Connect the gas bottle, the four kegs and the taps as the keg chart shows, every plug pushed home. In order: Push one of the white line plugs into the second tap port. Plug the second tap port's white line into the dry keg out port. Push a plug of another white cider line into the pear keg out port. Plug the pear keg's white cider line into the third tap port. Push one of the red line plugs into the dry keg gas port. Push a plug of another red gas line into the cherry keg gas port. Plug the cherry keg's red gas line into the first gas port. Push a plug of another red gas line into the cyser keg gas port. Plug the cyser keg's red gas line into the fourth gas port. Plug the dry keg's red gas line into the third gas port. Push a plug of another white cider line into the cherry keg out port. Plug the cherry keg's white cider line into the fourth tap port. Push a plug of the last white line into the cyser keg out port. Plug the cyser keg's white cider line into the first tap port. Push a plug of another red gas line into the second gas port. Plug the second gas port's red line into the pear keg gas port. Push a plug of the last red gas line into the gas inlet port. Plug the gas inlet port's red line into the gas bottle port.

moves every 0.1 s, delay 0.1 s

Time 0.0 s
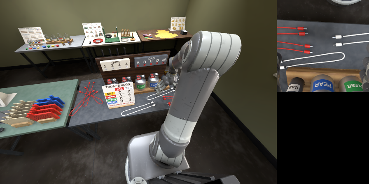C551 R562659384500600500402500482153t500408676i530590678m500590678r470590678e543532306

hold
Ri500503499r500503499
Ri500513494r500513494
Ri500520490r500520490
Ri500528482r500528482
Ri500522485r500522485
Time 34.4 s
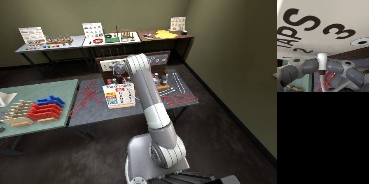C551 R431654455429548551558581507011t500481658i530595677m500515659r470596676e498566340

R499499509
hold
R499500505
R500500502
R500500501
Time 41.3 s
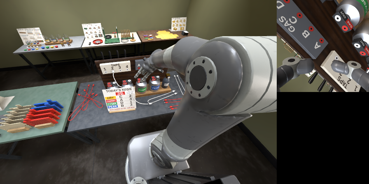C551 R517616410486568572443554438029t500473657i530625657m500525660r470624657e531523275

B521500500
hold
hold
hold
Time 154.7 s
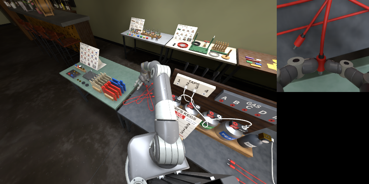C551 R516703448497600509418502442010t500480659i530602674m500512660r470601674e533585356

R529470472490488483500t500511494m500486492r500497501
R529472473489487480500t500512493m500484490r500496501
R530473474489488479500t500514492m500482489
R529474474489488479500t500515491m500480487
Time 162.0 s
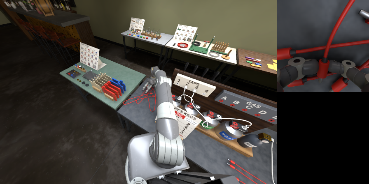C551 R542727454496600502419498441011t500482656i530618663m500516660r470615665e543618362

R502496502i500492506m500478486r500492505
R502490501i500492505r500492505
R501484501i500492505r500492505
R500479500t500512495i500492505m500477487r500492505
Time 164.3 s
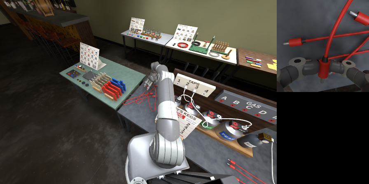C551 R543713454498600503419500441010t500484655i530598675m500516660r470595676e543605361

hold
hold
Ri500498501
hold
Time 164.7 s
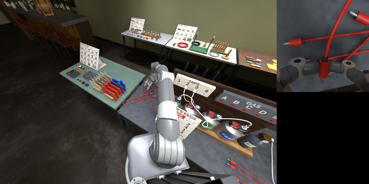C551 R543713454498600503419500441010t500483655i530597676m500516660r470595676e543605361

hold
hold
hold
Rt500510497m500486493
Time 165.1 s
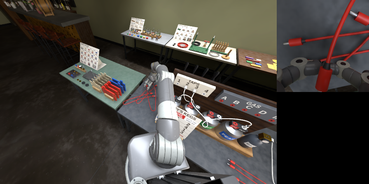C551 R543713454498600503419500441000t500487653i530595676m500505654r470595676e543605361

Rt500510497
Rt500497504i500523486m500504506r500523486
Rt500501504i500530480m500501505r500530480
Rt500503502
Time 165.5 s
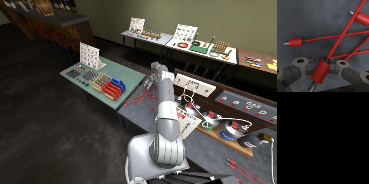C551 R543713454498600503419500441000t500487656i530606671m500507658r470605671e543605361

Rr500513490
Rt500505497i500502499m500492496r500502498
Rt500510494i500493506m500483490r500494505
R500498499499500499500t500514490i500493506m500476483r500493506
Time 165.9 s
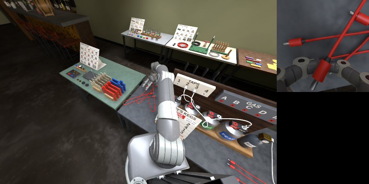C551 R543713454498600503419500441000t500488658i530624657m500507660r470623658e543605361

R500489497497498497500t500510493i500489508m500483488r500492506
R500486496497497496500t500506496i500488508m500490493r500492506
R500491498t500504497i500489507m500492495r500492506
Rt500510493i500499501m500484489r500492505
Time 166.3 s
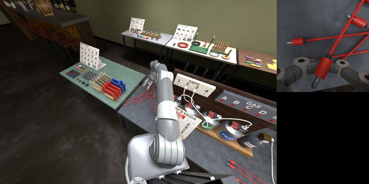C551 R543709453502600500421502439000t500489657i530605672m500506660r470614665e541604361

R501501500t500514491i500506496m500479485r500492505
R500500500i500508495r500492505
R502500498500502501500m500479485r500492505
R508503493499506502500t500511493i500504498m500482488r500492504
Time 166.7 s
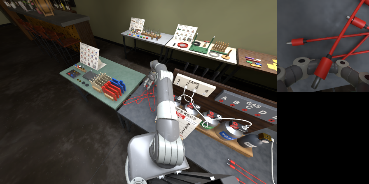C551 R543709453502600500420501440000t500489657i530604673m500506659r470605671e541604361

R513506489498510503500t500508496i500502499m500487492r500492504
R515507488498511504500t500506497m500490494r500494503
R515506488498511505500i500501499m500489494r500495502
R514506488498512505500t500507496
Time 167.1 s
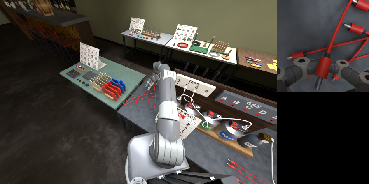C551 R549712448497600497412496452000t500489657i530606672m500507660r470596676e545602360

R515506488498512504500r500499500
R515507488497511504500t500508496i500498501m500486492
R513508489498509504500t500510494i500496502m500484490
R508510493499505502500t500511493m500482488
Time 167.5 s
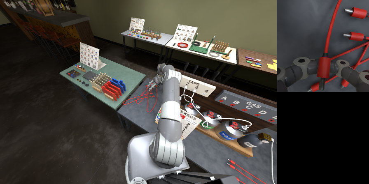C551 R555715443489599495406488468000t500489657i530606672m500506660r470594676e552601359

R503510496t500512492i500496502m500480486
R502512497t500513492i500496502m500478485
R503511497
R503511497i500497501
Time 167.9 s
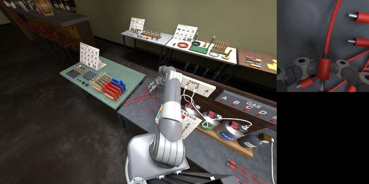C551 R557720441488599495405487471000t500489657i530600674m500506659r470594676e555603358

R502510498t500511492i500499500m500481486r500502499
Rt500502496i500509495m500493493r500512494
Rt500488499i500518489m500511499r500520489
Rt500482502i500514491m500521501r500523486
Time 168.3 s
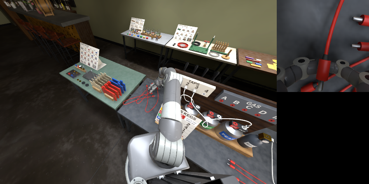C551 R557723440488599495405487471000t500488656i530604672m500506658r470600673e555605358

Rt500483503i500515489r500519487
Rt500490502i500511491m500513502r500513490
Rt500496500m500504501
hold
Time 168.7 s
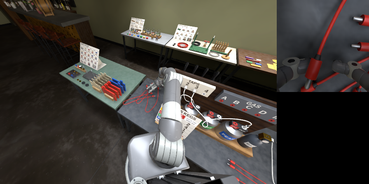C551 R557723440488599495405487470031t500472658i530622659m500526660r470623658e555605358

hold
R500500499t500501500m500499500
R500498499
R500495500
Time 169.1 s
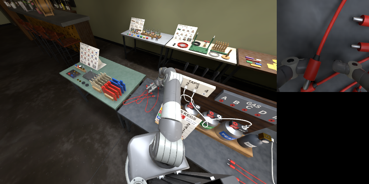C551 R557722440488599495405487470031t500472658i530624657m500526660r470625657e555605358

R500490500501500498500
R500485500502500495500t500501500
R499481500502500494500m500499500
R499480499
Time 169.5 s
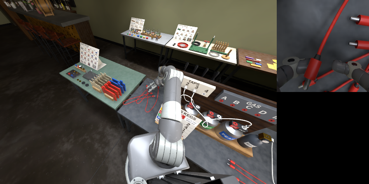C551 R557717440493600497405492470030t500473658i530624657m500525660r470625657e554600358

R500484500
R500492500
hold
R499500500
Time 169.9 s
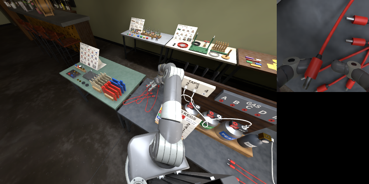C551 R557712440495600498405494470029t500473658i530624657m500525660r470625657e552594357

hold
hold
hold
R500507500
R500513500
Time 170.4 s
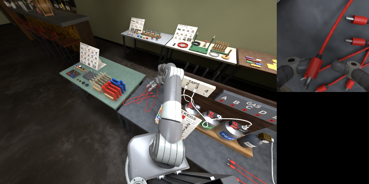C551 R557712440495600497405494470029t500473658i530624657m500525660r470625657e552595357

R500517500
R500516500
R500516500
R500515500t500496500m500504500
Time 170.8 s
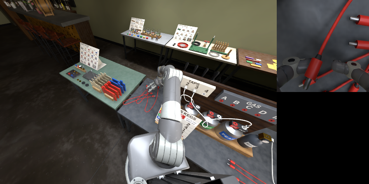C551 R557719440495600497405494470029t500473658i530624657m500525660r470625657e552599358

R500509502t500489502m500513504
R499502504t500486510m500515511
R498499505t500486513m500511510
R498500506m500509508
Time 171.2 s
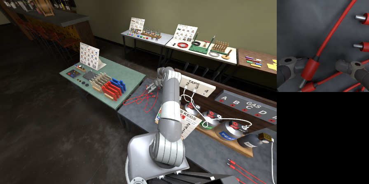C551 R557723441495600497405494470047t500465661i530624657m500535665r470625657e552603359

R498500506m500504504
R498500505t500496503
R499500503t500497501
Rt500495500
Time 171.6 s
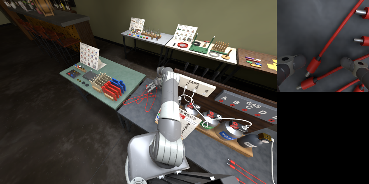C551 R556722444495600497405494470064t500456672i530624657m500543673r470625657e551606360

R500497500t500498497
R501490499t500500496
R502480496500500500500t500502498
R503476490t500504498m500496494
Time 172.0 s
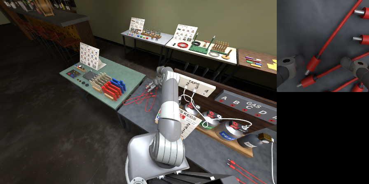C551 R556719444495600498405495470066t500454669i530624657m500543673r470625657e551601359

R503477488t500509493m500488487
R503482489t500512489m500489488
R503490492t500510490m500490492
R502497494t500506494m500492497
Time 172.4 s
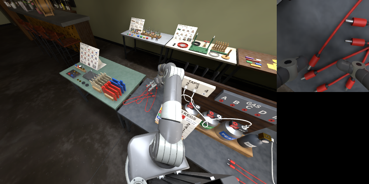C551 R558711439495600498405495470047t500462664i530624657m500533663r470625657e553592356

Rt500503498
Rt500502500m500496500
Rt500504501
Rt500501500i500499501m500495498r500499501
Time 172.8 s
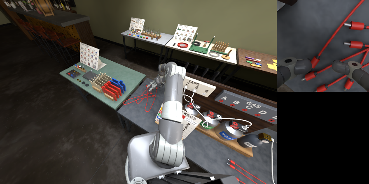C551 R558710438495600497405495470033t500469657i530624657m500525660r470625657e553590355

R499501500500501500500t500503501i500501499m500499500r500500499
R496506504502505499500t500502500i500499501m500496499r500499500
R491510507504511499500i500501499m500502501r500501499
R485508510509518499500
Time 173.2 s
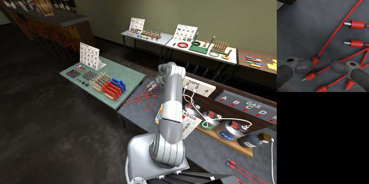C551 R557711439496600499404495474028t500472658i530624657m500523659r470622660e552591356

R485502510513523498500t500501500r500503497
R496495505514525500500r500504496
R508492501513524503500
R516497499510519503500
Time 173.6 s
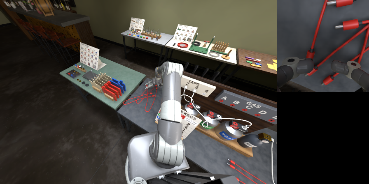C551 R553713443499599515400498505029t500473658i530625657m500524660r470621661e548584354

R515505499506512502500
R509506500503505501500
R503502500
hold
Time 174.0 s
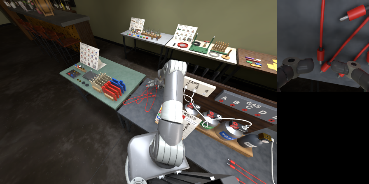C551 R558714443500597526403493525028t500473658i530625657m500524660r470621660e550580352

R500500500500500500500
R500501501
R501506502499500499500
R500511503499499497500
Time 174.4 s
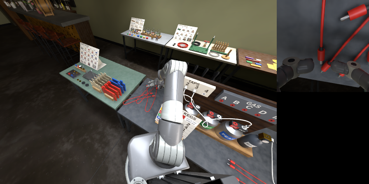C551 R558714443500597526403493525028t500473658i530625657m500524660r470621660e550580352

R500515504498499496500
R500514505498499496500
R501514504
R501513505500500499500
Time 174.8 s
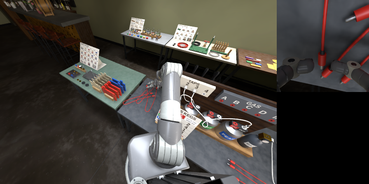C551 R559719444504597523403499524028t500473658i530625657m500524660r470621660e546586355

R501513504500500499500
R500511503
R500507502
R501506500i500498502
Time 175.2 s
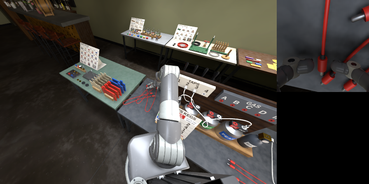C551 R559725447505597523403499523028t500473658i530627655m500524660r470621660e547592358

R505505498i500497503
R510504496i500496504
R513503495i500494506
R513501495i500492508
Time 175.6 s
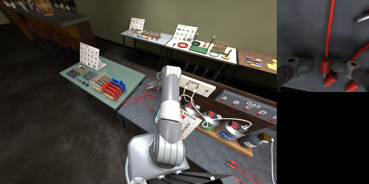C551 R561726446504597523403498523028t500473658i530630652m500524660r470621660e549592357

R507502497i500491508
R501504499i500491508
R499505499i500490508
R501506499i500490509
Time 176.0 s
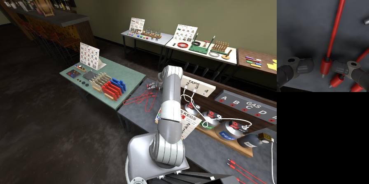C551 R564726445504597523403498524028t500473658i530628654m500524660r470621660e550592357

R501507499i500490509
Ri500489510
Rt500505500i500494506m500495500r500504496
Ri500496504
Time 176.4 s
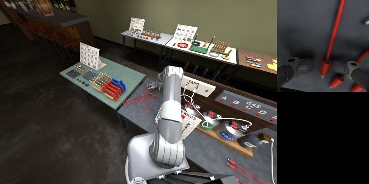C551 R564726445503597523403497524028t500473658i530628654m500524660r470621660e551593357

hold
Rt500503500i500496504m500495500r500504496
Rt500503500m500495500
Rt500503500m500495500
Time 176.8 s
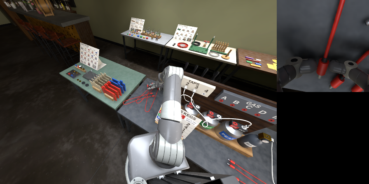C551 R564726445503597523403497524019t500478658i530629653m500519660r470620661e551593357

Rt500504500m500500501
Rt500502499i500495505m500495498r500504496
Rt500508495i500492508m500486492r500501499
Rt500513492i500490509m500477486r500498502
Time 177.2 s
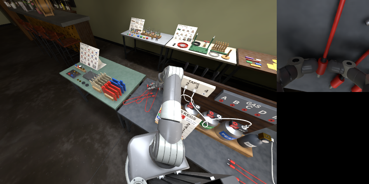C551 R564726445503597523403497523014t500480658i530629653m500517661r470620661e551593357

Rt500514492m500477486r500495504
R500505499i500491508r500494505
Rt500514492i500493507m500478487r500493505
Rr500494504
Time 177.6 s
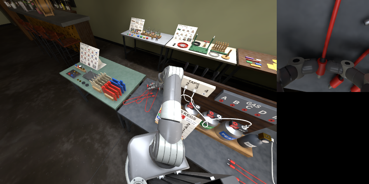C551 R564726445502597523403497524010t500481657i530628653m500514659r470615665e552593357

hold
hold
Ri500492508
hold
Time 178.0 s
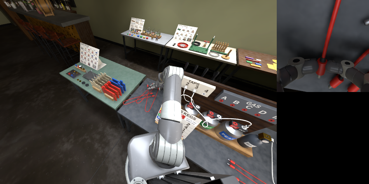C551 R564726445502597523403497523010t500481657i530628654m500514659r470607671e552593357

R500504499i500491508r500501500
R501502499i500489509
R501497499i500489510
R502491499i500488510r500499500
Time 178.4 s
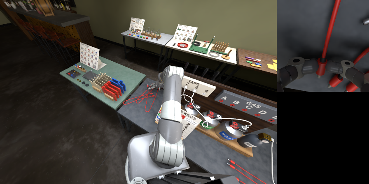C551 R563725445502597523403496523010t500481657i530623658m500514659r470607671e551591356

R501484499i500488510r500497502
R500478500
R500476500i500495503r500496502
R500479500i500497502r500499500
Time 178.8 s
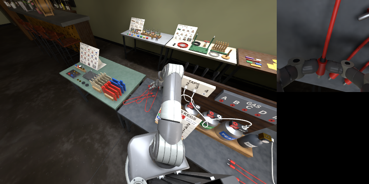C551 R564719445505597523403499523010t500481657i530609669m500514659r470606672e549587355

R500486500i500495503
Rr500497501
hold
Ri500498501r500495503
